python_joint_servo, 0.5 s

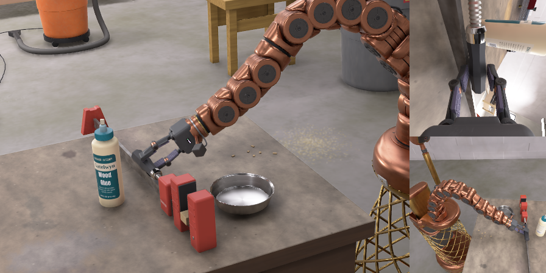R joints -19 14 6 24 -3 -7 77, 801 194 66, 84 24 -49, 45 21 87, 35. Torso joints 592. Camera 632 1598 812, 2 -90 -44, -100 0 -4
arm.servo_j([-0.327, 0.252, 0.111, 0.422, -0.046, -0.122, 1.344])
arm.gripper.move(0.035)
torso.move(0.592)

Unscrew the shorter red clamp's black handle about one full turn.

arm.servo_j([-0.298, 0.257, 0.061, 0.361, 0.005, 0.027, 1.345])
arm.gripper.move(0.043)
